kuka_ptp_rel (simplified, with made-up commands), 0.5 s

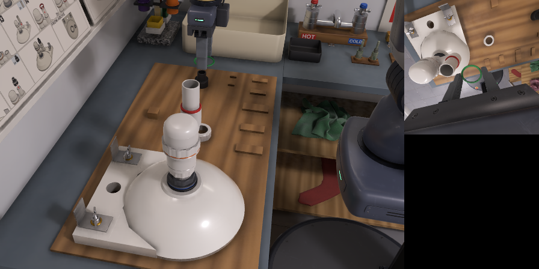R joints -7 25 75 0 81 6, 508 55 1079, 0 -1 -100, 1 -100 1, 44. Torso joints 490. Base. Camera 369 777 1494, 14 -75 -65, -98 -21 2

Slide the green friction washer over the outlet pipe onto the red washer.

PTP_REL {A1 -6.07, A2 3.16, A3 -5.06, A4 -0.05, A5 1.65, A6 6.10}
GRIP(39.6)
